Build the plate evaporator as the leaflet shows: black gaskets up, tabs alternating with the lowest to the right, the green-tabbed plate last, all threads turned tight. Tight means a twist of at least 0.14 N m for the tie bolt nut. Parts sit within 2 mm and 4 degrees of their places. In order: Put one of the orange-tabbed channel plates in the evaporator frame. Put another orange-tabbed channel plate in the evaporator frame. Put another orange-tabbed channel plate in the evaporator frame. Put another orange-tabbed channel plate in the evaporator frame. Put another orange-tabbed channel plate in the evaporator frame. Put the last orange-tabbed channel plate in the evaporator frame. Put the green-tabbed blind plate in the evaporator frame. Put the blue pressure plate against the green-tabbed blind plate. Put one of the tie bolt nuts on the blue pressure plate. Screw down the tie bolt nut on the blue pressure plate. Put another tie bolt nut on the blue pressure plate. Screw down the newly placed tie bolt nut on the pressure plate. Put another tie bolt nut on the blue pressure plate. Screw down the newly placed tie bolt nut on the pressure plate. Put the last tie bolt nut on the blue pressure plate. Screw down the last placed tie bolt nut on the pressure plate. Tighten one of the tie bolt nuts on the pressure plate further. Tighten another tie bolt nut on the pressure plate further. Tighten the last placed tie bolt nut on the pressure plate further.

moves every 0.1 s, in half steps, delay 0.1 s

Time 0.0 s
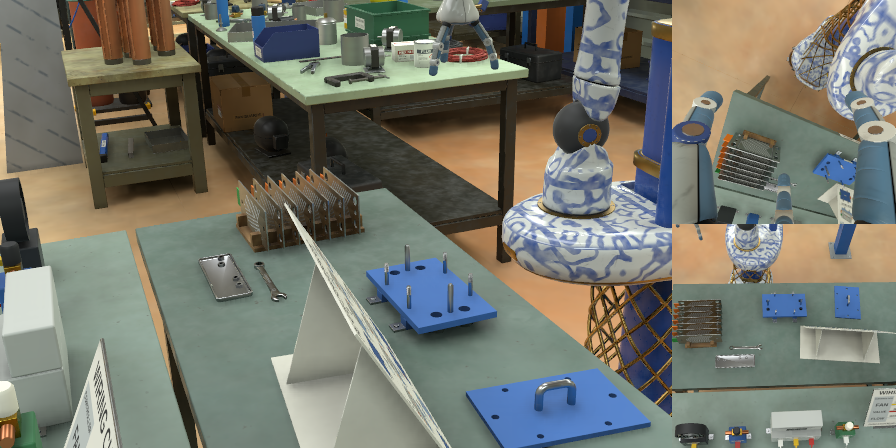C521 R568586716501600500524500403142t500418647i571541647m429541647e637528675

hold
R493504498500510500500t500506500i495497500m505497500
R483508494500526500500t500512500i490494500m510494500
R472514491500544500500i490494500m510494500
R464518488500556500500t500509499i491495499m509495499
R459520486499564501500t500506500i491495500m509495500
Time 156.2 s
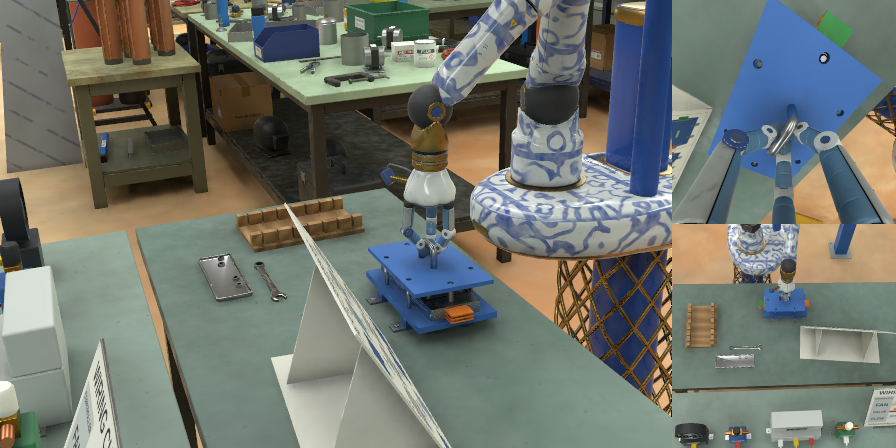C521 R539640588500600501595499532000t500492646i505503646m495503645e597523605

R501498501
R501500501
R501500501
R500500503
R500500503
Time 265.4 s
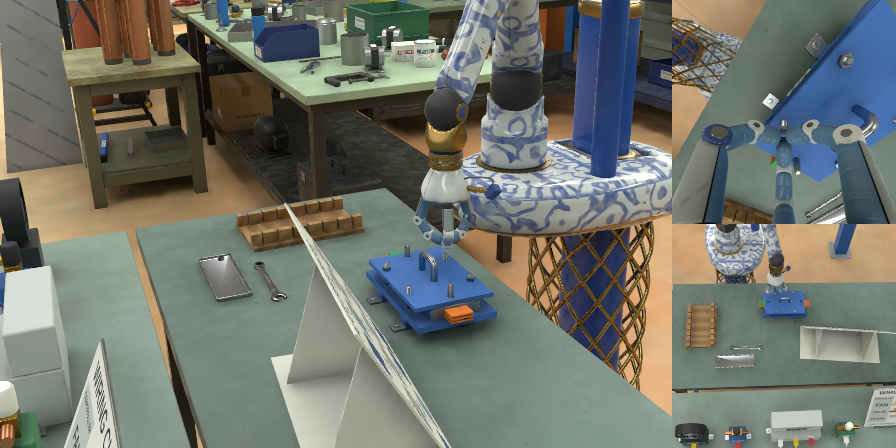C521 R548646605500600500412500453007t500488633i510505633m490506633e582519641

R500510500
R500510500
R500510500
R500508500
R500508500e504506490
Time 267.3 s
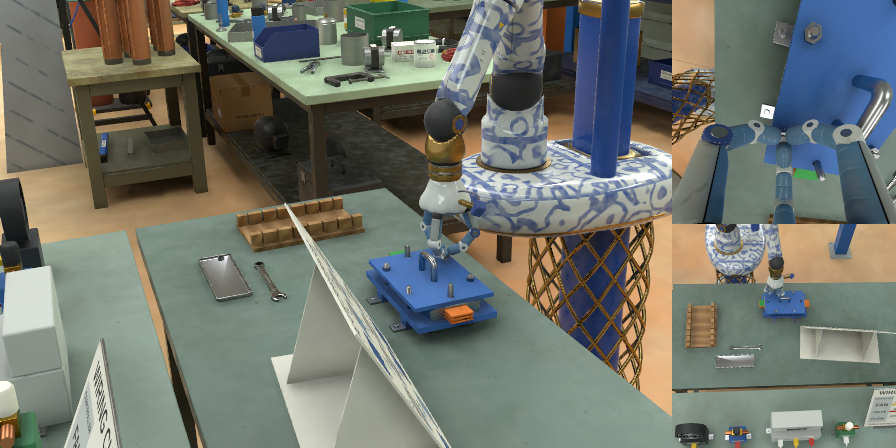C521 R547650605500600500401500517007t500488633i510505633m490506633e587523635

R500502500499618499500i481487481
R500502500499618499500e542518474
R501502499499620499500
R501502499500618500500
R501502499499618499500
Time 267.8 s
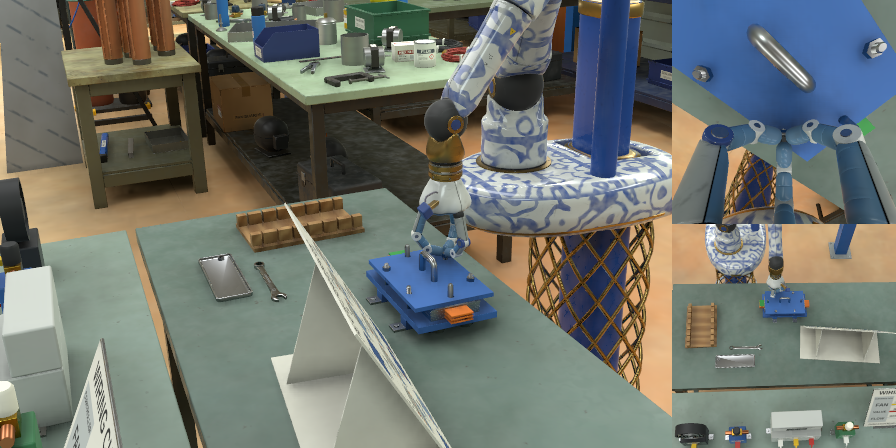C521 R547650605500600499470501595007t500488633i510505633m490506633e597527629

R501502499499618499500
R501502499499620499500
R501504499500620497500e540536473
R501504499500618497500
R501504499500616500500
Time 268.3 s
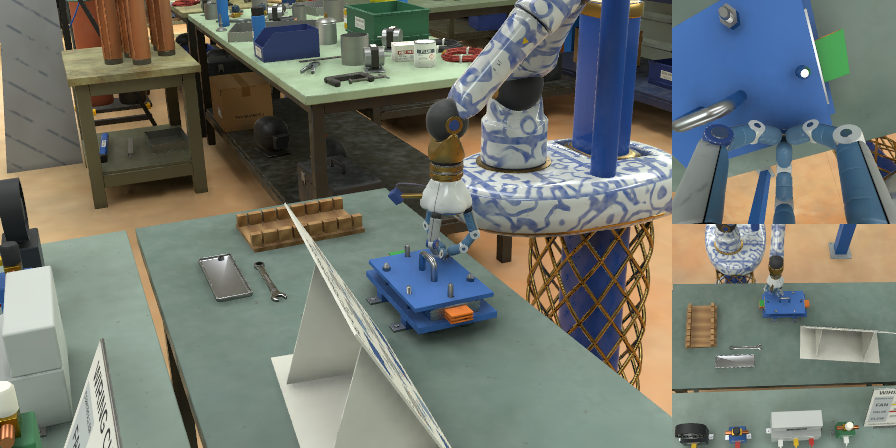C521 R547650605500600500571500570007t500488633i510505633m490506633e607535623

R501504499500618500500
R501504499499618499500
R500504500500618497500e529540475
R500504500500620497500
R500506500499618499500
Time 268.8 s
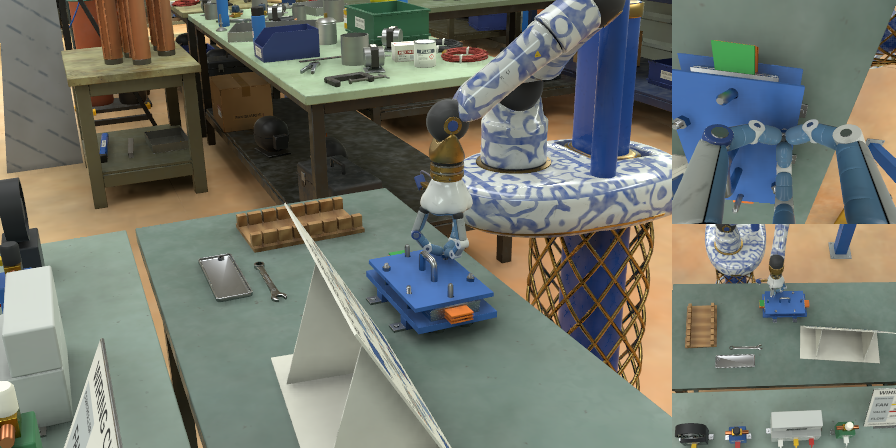C521 R547650604500600500595500470007t500488633i510505633m490506633e615544618

R500506500499618499500e522538482
R501506501499620499500
R503506500499618499500
R501506501500612497500t500512491i485490487m515491487e514534486
R501506501500570497500t500504497i494496496m506496496
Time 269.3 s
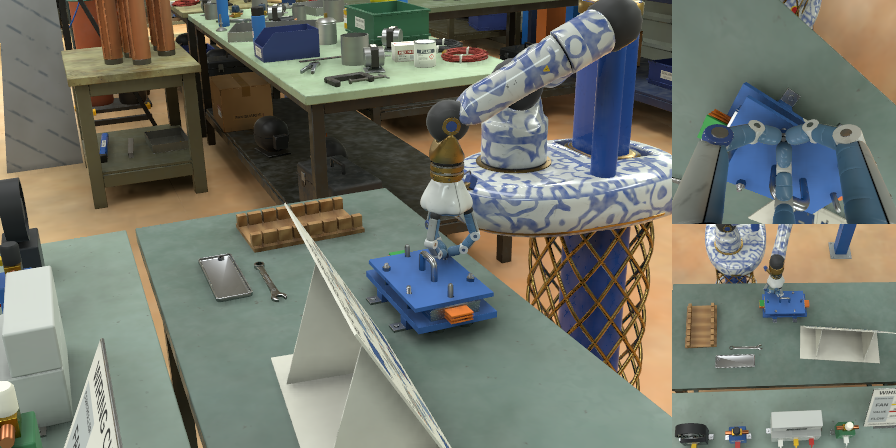C521 R547650604499600500519500402007t500488633i510505633m490506633e620552614

R501506501499528499500t500499500i501500500m499500500
Rt500499500i501501500m499501500
Rt500498500i502501500m498501500
Rt500497500i503502500m497502500
Rt500495500i504502500m496503500
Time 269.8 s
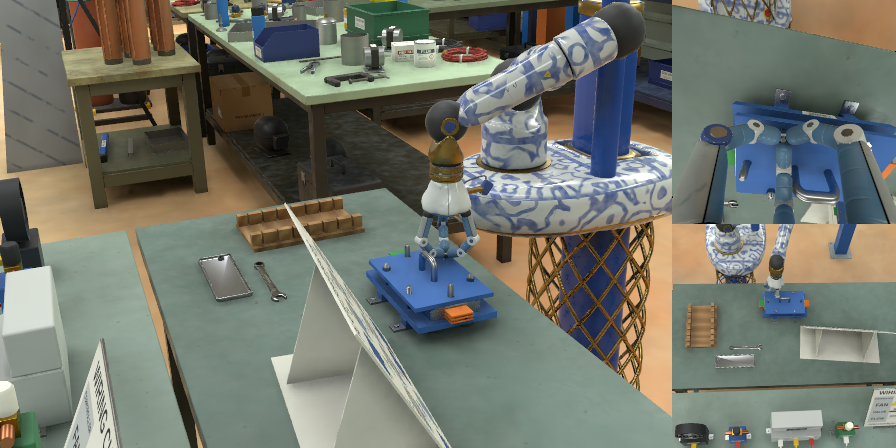C521 R547650604500600500496500400010t500487632i511506633m489506632e621554614

Rm496503500
Rt500498500i502502500
Ri501501500m499500500
R500500500500492500500
R500500500501452501500
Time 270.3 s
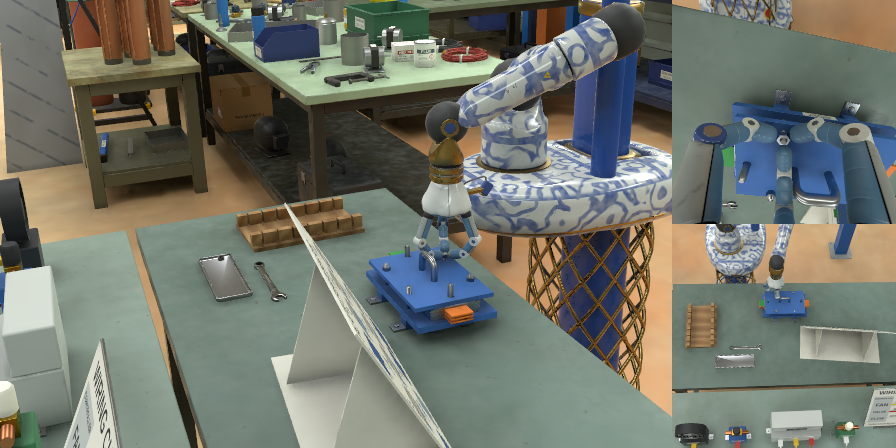C521 R547651604500600500497500400019t500482632i514508632m485509632e620554614

R500500500501408501500e490478507
R500498500501386501500
R500498500501382501500
R500500500501380501500e480470514
R500500500501380501500
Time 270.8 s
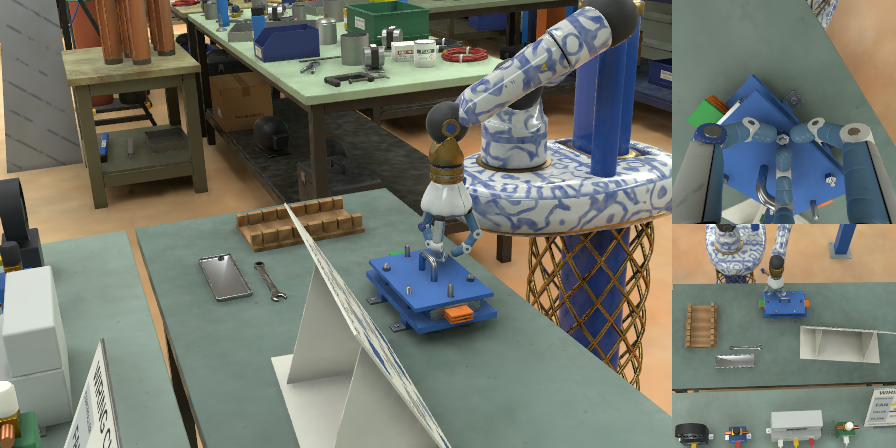C521 R548651604500600500575500434019t500483632i515508632m485509632e616546617

R499498501501382501500
R499498501501384501500
R500500500501380501500e476468518
R500500500501380501500
R500498500500382503500
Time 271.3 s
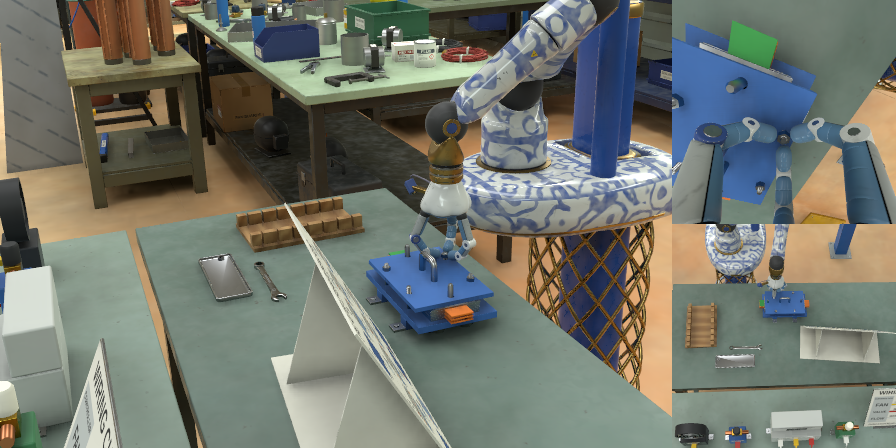C521 R548651604500600500593500537019t500483632i515508632m485508632e609537621

R500498500500384503500
R500500500501382501500
R500500500501382501500e468476519
R499498501501382501500
R500498503501382501500
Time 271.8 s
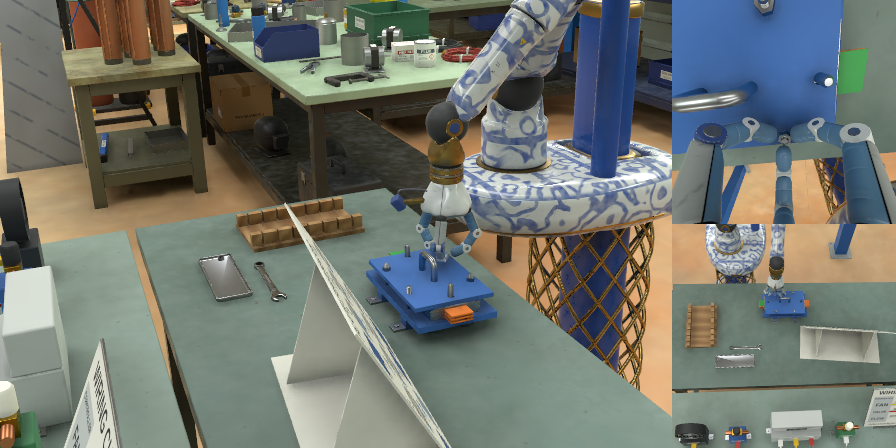C521 R548651604500600500511500599019t500483632i515508632m485508632e600530627

R500498500501382501500
R499500499501382501500
R500500500501382501500
R499500501501380501500
R500498500500382500500e468486519
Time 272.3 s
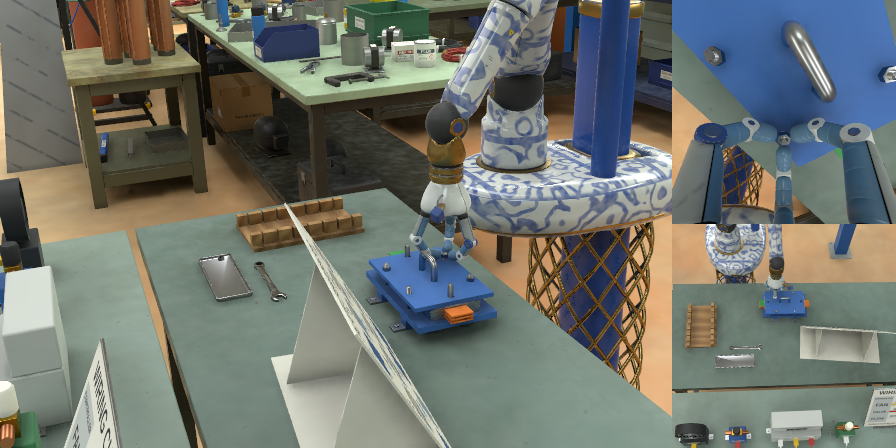C521 R548651604500600500417500556019t500483632i515508632m485508632e589524633

R500498500500380500500t500503500i498499500m502499500
R500500500501380501500t500505500i496498500m504498500
R499500501501388501500
R500498500500430500500t500504500i496498500m504498500
R500498500500474500500t500499500i496497500m504498500
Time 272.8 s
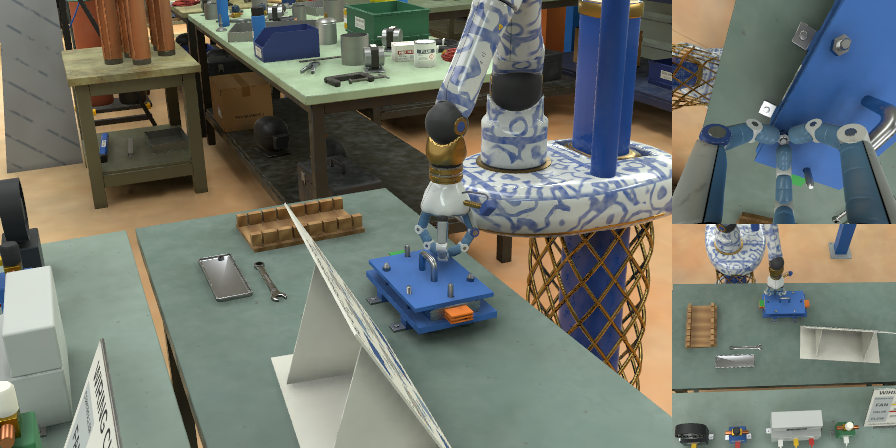C521 R548651604500600500410500457011t500487633i511507633m488507632e582522638

Ri496497500m504498500
Rt500503498i496498497m504498497
R500502500500508500500i496498496m504498496
R501502501500548500500
R501502501500592497500
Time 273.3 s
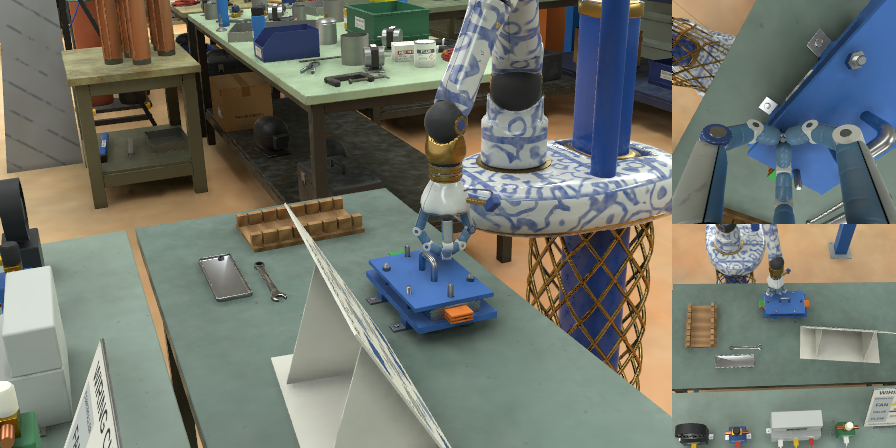C521 R547651604500600500410500457008t500487632i510505632m490506632e583522637

R500502500500616497500
R500502500499622499500
R500502500499622499500e540514475
R500502500499620499500
R500502500499620499500
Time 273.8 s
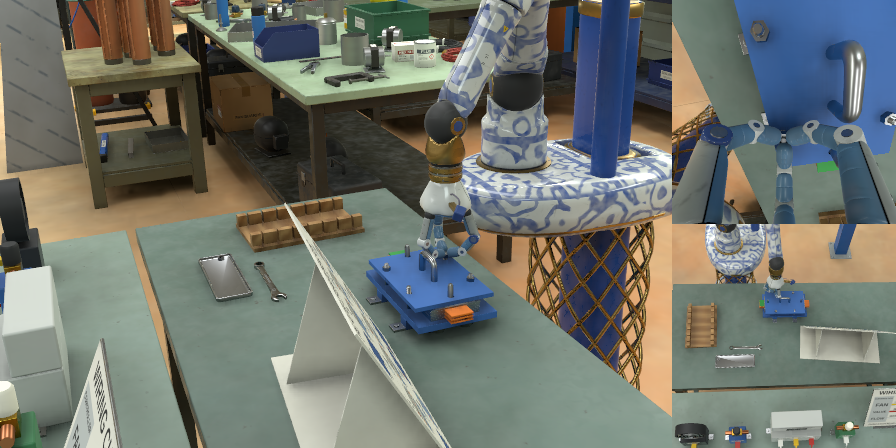C521 R547651604501600500417501557008t500488632i510506632m490506632e592525632

R500502500499620499500
R501502499500622500500
R501502499500622500500
R501502499499620499500t500504498i495497497m505496497e544530474
R501502499499620499500i494496496m506496496
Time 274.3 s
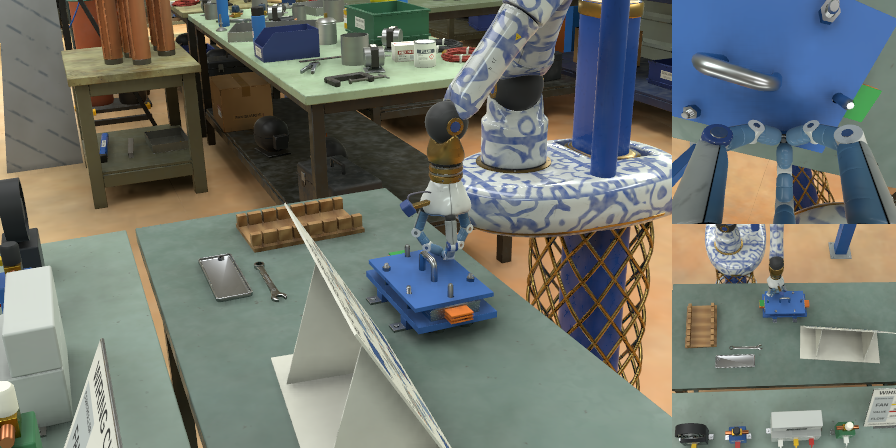C521 R547651605500600500512500599008t500488632i510506632m490507632e601531626

R501502499499622499500
R501502499499622499500t500505497i493495495m507495495
R501504499499620499500
R501504499499620499500t500506496i491495494m508494494e537540475
R501504499500620497500
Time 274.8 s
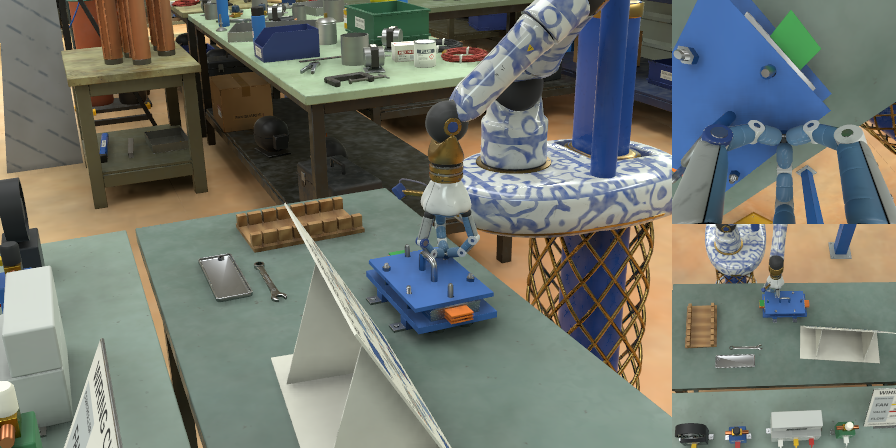C521 R547651605500600500594500535008t500488632i510506632m490507632e611539621

R501504499500622497500t500508495i490494493m510494493
R501504499499622499500
R501504499499620499500t500509494i489493492m511493492e527538482
R501504499499620499500
R501504499500620497500t500510493i488493490m512492490
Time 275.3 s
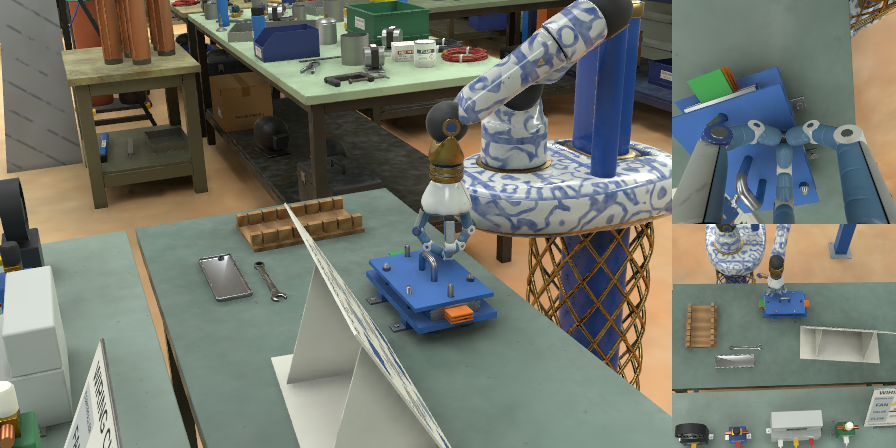C521 R547651604500600500581500441008t500488632i510506632m490506632e616546617

R501504501500620497500e519536485
R501504501499612499500t500508494i490494492m510494492
R503504500500570500500t500503499i496498498m504498498
R503504500500528500500t500499500i501500500m499500500
Rt500498500
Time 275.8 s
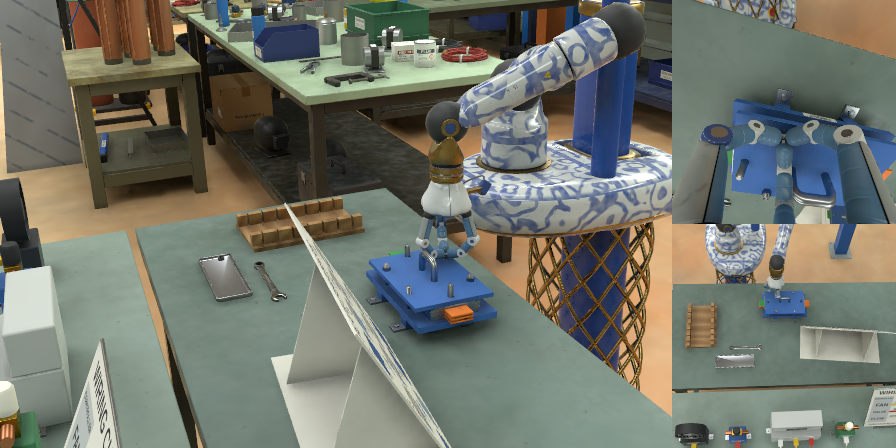C521 R547651604500600501498501400008t500488632i510506632m490506632e621554614

Rt500497500i502501500m498501500
Rt500497500i503502500m498502500
Ri503502500m497502501
hold
R500500500500492500500t500499500
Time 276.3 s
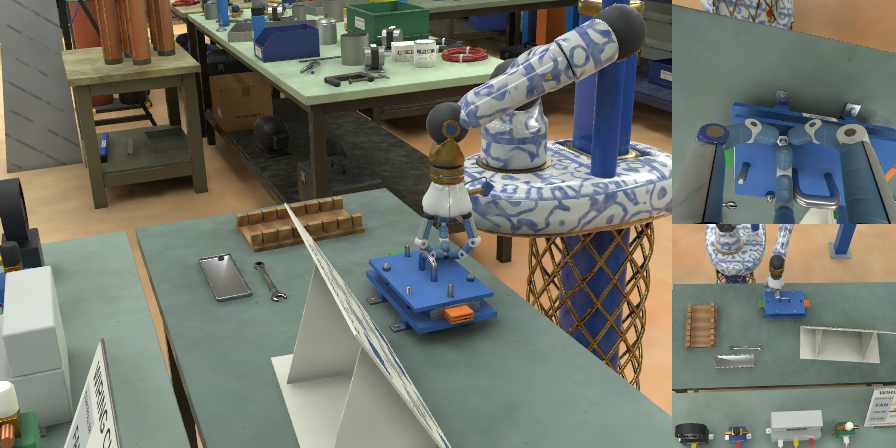C521 R548651604500600501497501400014t500485632i512508632m487508632e621554614

R499500501500452500500i502501500
R499498501500408500500t500499501e487478507
R500498500501386501500t500499501
R500500500501382501500i501500501
R499500499501380501500
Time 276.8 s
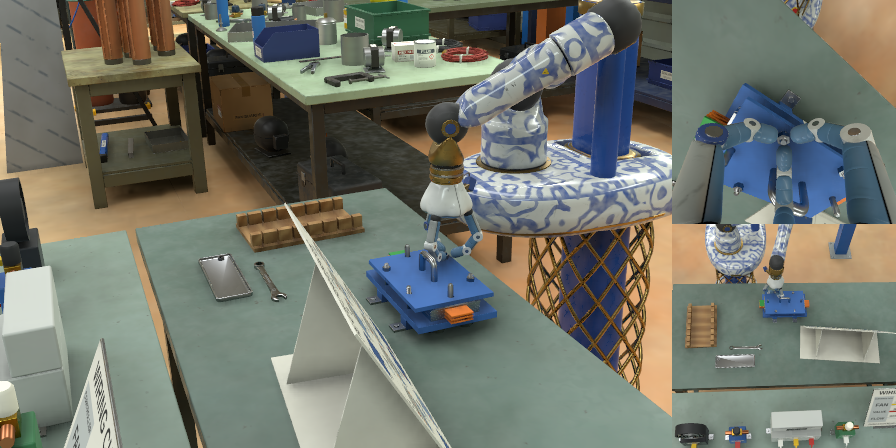C521 R548651604500600500560500420017t500483632i514509632m486508632e617548616

R499498499501382501500e480470514
R500498500501384501500
R500498500501382501500
R499500501501380501500e474468516
R499500501501380501500
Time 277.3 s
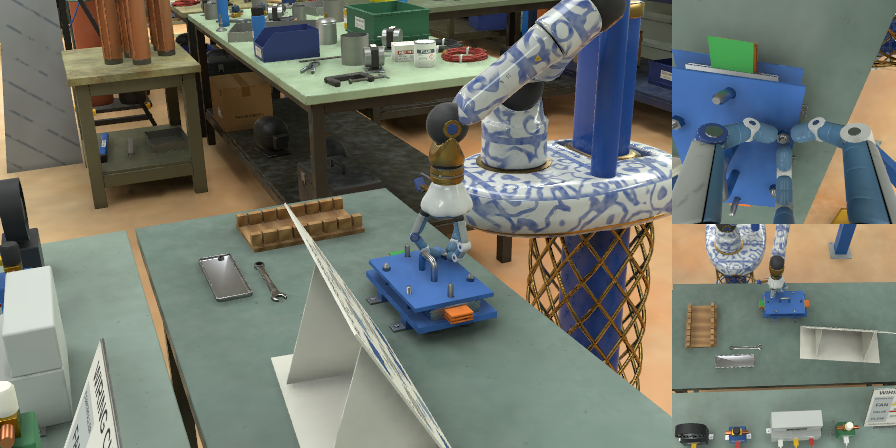C521 R548651604500600500599500515018t500483632i515508633m486508632e611540620

R501500501501380501500
R500498500500382503500
R500498500500382503500e468470522
R500498500501382501500
R500500500501380501500
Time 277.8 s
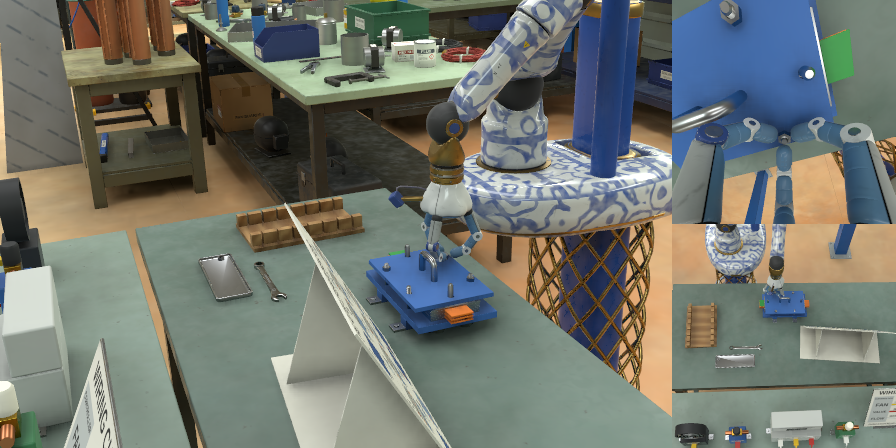C521 R547651604499600500543501590018t500483632i515508633m486508632e604533624

R499500501501384501500
R499498501501384501500
R500498500501382501500
R500500500501382501500e467484520
R500500500501382501500
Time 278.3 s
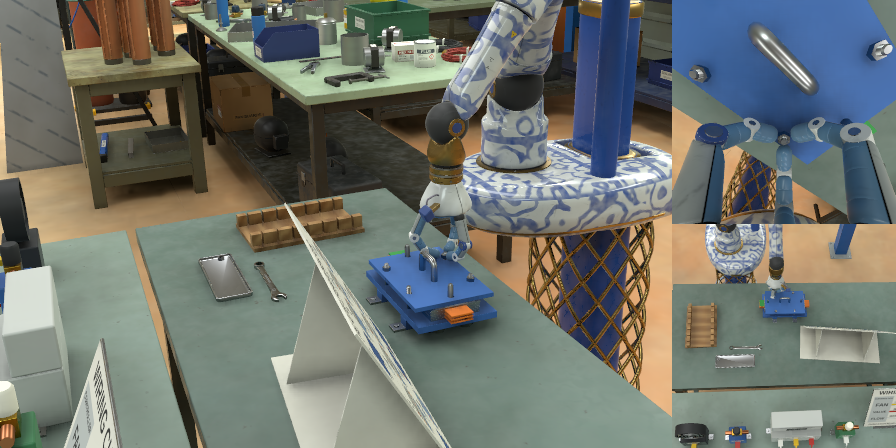C521 R548651604500600500431500573018t500483632i515508633m486508632e592525631

R500498500501382501500
R499498501501382501500t500503500i497499499m502499500
R500500500503380500500t500505500i495497499m504497500
R500500500503386500500i495497500
R500498500500428500500t500504500i496498500m504497500
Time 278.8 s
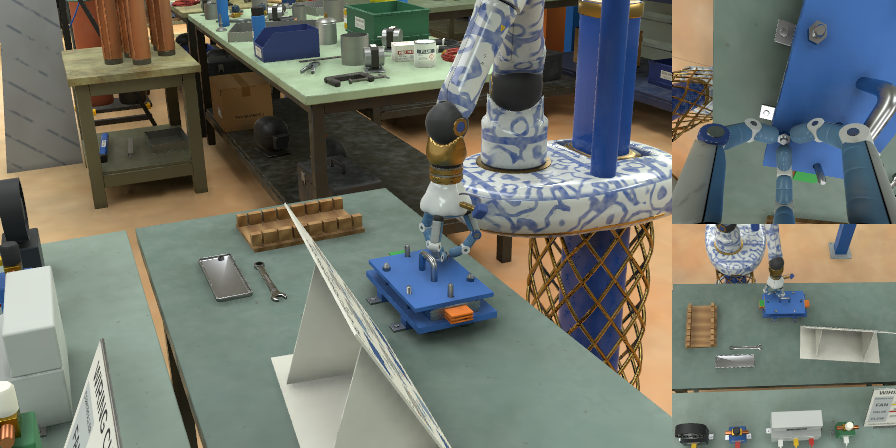C521 R548651604500600500404500473012t500486633i512507632m488507633e583522637

Rt500499500i496498500m500501500
Rt500502498i496498497m504498497
Rt500503497i495497496m505498496
Rt500504498m505497497
R500502500500500500500
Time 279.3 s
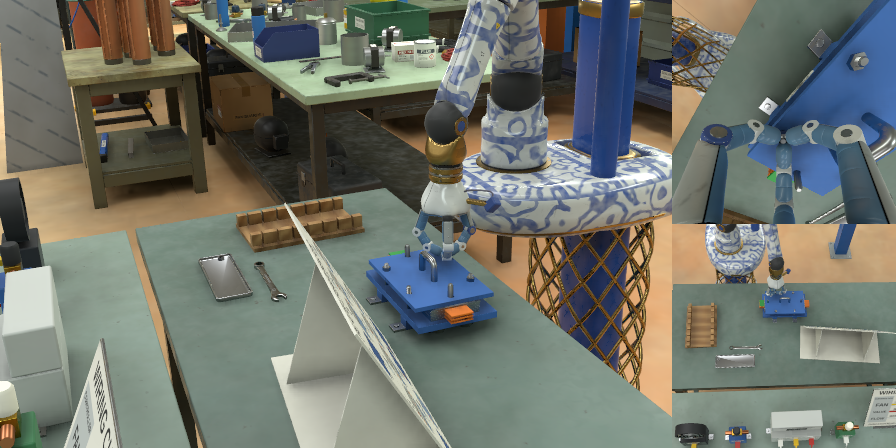C521 R548651604500600500412500453008t500488632i510506632m490506632e582522638

R500502500500526500500e513504490
R500502500499572499500
R500502500499606499500
R500502500500618497500
R500502500499622499500
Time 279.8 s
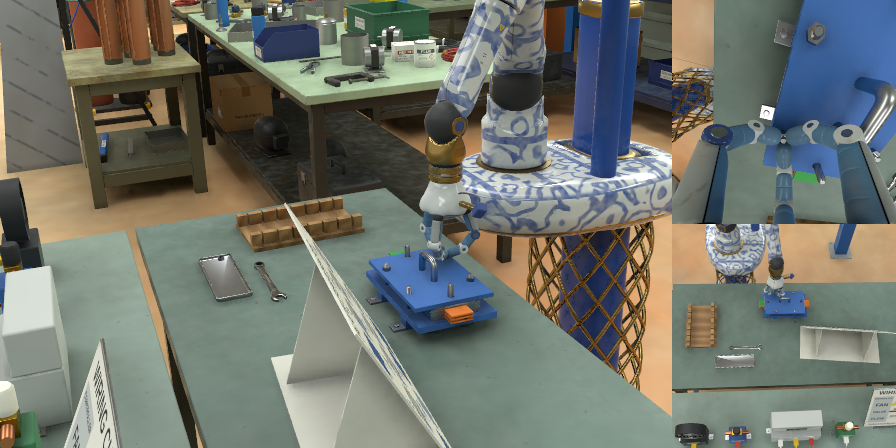C521 R548651604501600500401501516008t500488632i510506632m490506632e587524634

R500502500499622499500
R500502500499620499500e542520474
R500502500499620499500
R501502499500622500500
R501504499499622499500
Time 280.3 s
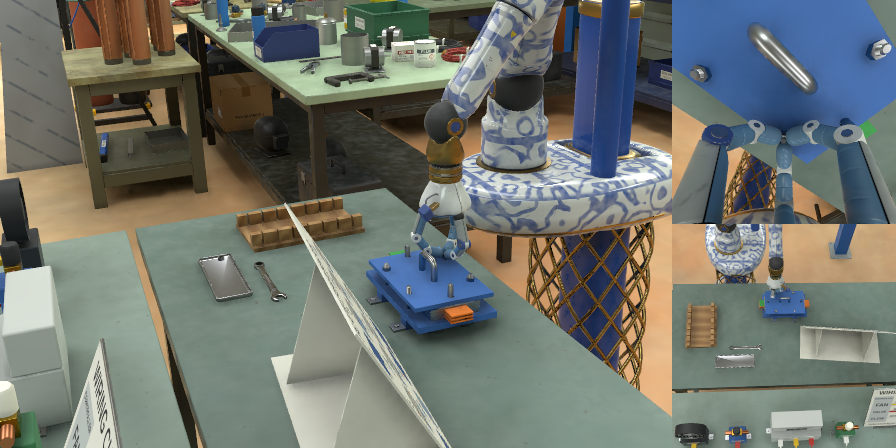C521 R547651605500600500469500595008t500488632i510506632m490506632e597528629

R501504499499620499500
R501502499499620499500
R501502499499620499500m504496497e543534473
R501504499499620499500
R501504499500620497500t500503498i495496496m504495497
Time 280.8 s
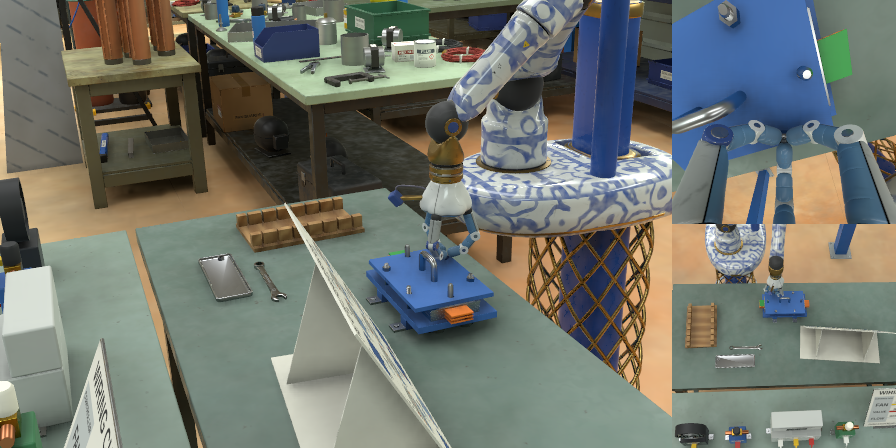C521 R547651605500600499570501572008t500488632i510506632m490506632e607535623

R501504499500620497500
R501504499500620500500t500505497i493495495m506495496e534540478
R501504499500622500500
R501504499499622499500t500506497i492495494m507494495
R500504500499620499500e526540481
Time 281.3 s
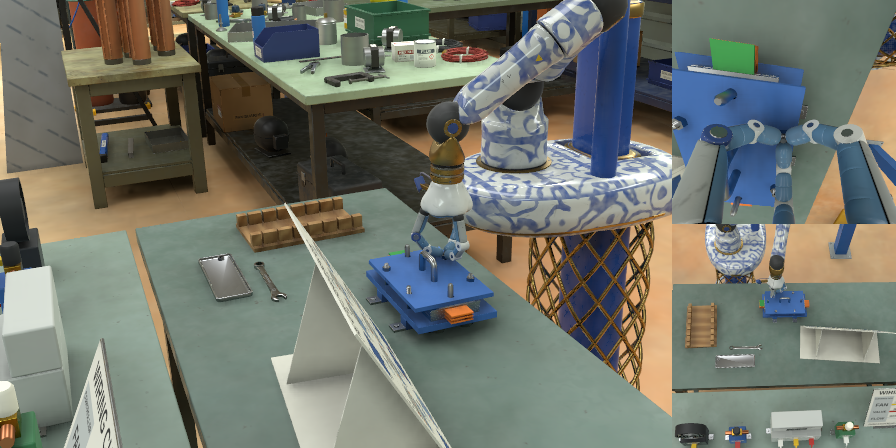C521 R547651604499600500596501471008t500488632i510505632m490506632e615544618

R500504500499622499500t500507496i490494493m508494494
R500504500499622499500t500508496i490494492m509493493
R501504501497620497500e519536485
R501504501499620499500t500509495i489493491m511492492
R503504500499596499500t500504498i494496496m506496496
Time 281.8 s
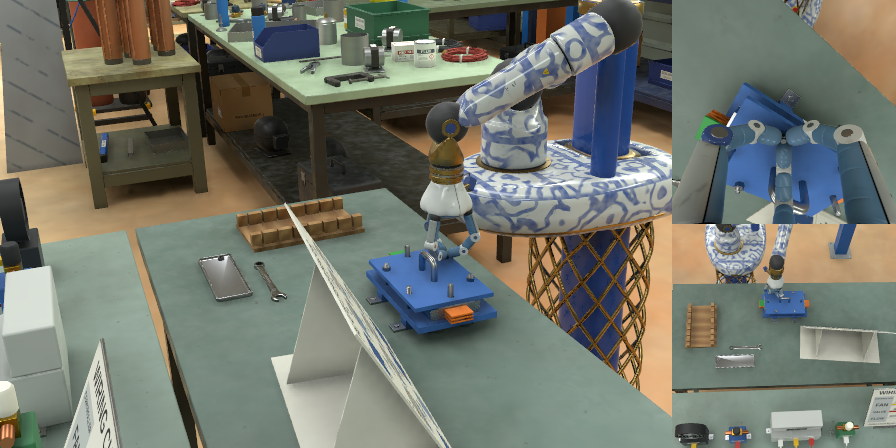C521 R547651604500600500529500404008t500488632i510506632m490506632e619551615

R503504500499548499500t500499500i500499500m500499500
Ri501500500m499500500
Rt500498500i502501500m498501500
Rt500497500i503502500m498501500
Rt500496500i503502500m497502500
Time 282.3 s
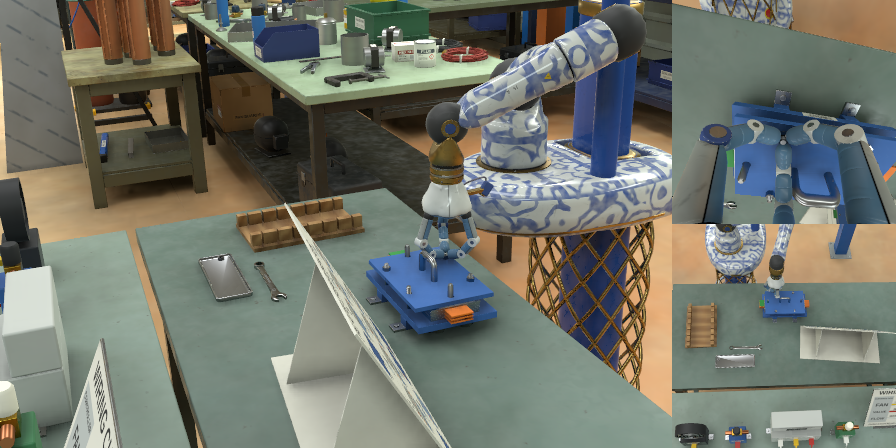C521 R548651604500600500497500400011t500486632i511506632m488506632e621554614

Rt500498500m497502501
Rt500499500
R499500501500474500500i502501500
R499500501501428501500e491486505
R500500500501396501500
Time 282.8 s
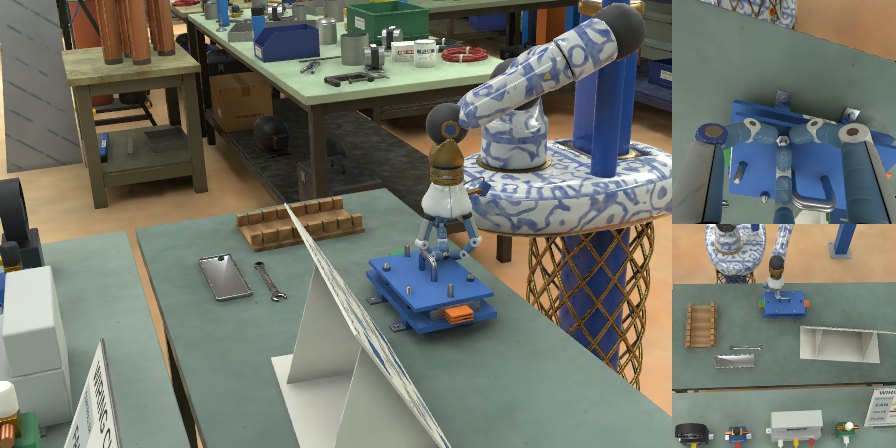C521 R548652605500600500521500402017t500484632i514508632m485508632e620553614

R500498500501384501500t500499501
R500498500501382501500e483470511
R500498500501380501500
R500500500501380501500
R499500501501382501500e476468515
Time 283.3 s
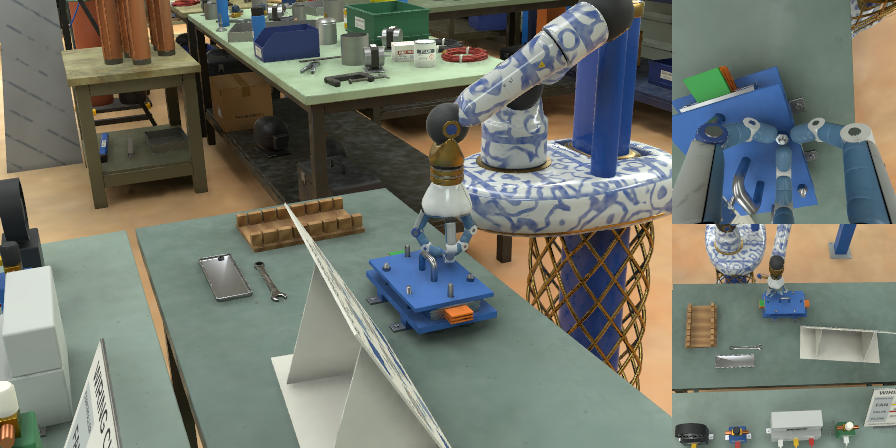C521 R548651604500600500592500462018t500483633i515508632m485508632e616546617

R497498500501382501500
R499498499501382501500
R500500500500380503500e474468519
R500500500500382503500
R501498501501382501500
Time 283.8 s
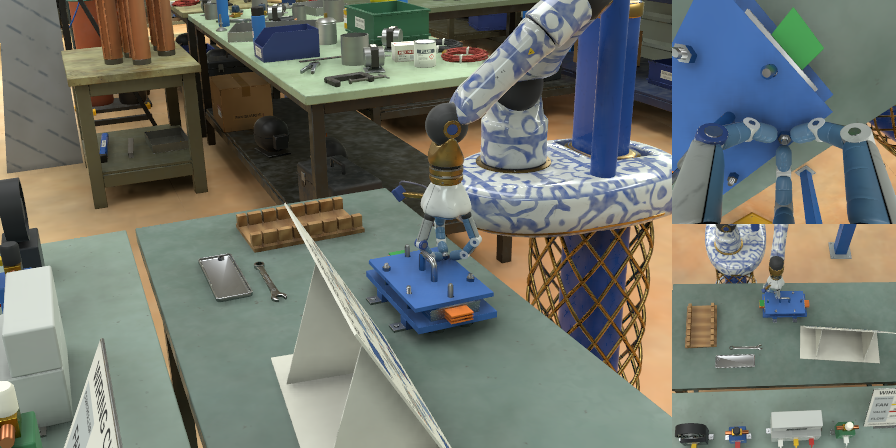C521 R548652604500600500570500572018t500483633i515508632m485508632e607536622

R500498500501380501500
R499500501501380501500
R500500500501380501500
R500498500501382501500e467478520
R499498501501382501500
